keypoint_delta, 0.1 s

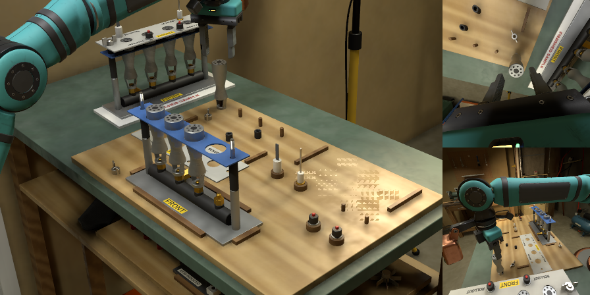R -34 596 1544, 0 100 0, -94 0 35, 53. Camera 1608, -2 48 87, 100 5 0

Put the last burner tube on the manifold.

R500510500
